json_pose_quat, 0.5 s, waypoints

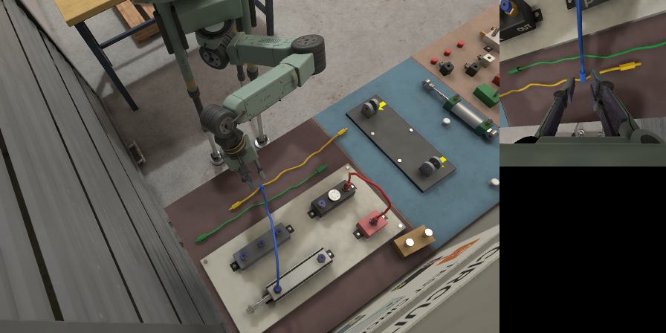R 728 -50 76, 29 20 -94, 2 -98 -20, 27. Base. Camera 1121 -121 960, -44 7 -90, 33 94 -9
{"arm": {"position": [0.728, -0.050, 0.076], "rotation": [0.103, -0.984, 0.005, -0.147], "gripper": 0.027}, "base": [0.000, 0.000, 0.000]}

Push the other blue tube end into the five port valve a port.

{"arm": {"position": [0.744, -0.041, 0.036], "rotation": [0.098, -0.969, 0.006, -0.228]}}
